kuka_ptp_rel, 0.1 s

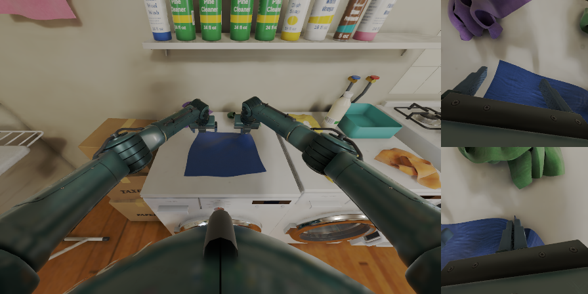R joints 70 7 -68 40 51 -65 33, 697 -116 881, 41 2 -91, -1 -100 -2, 2. L joints 70 1 -70 34 47 -60 35, 710 81 880, 48 0 -88, -1 -100 0, 102. Torso joints 426. Base. Head 0 45. Camera 111 0 1356, 71 0 -71, 0 -100 0

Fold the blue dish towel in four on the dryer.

R: GRIP(0.0)
L: PTP_REL {A1 0.32, A2 -2.40, A3 -0.13, A4 -3.77, A5 -0.88, A6 2.69, A7 -0.08}
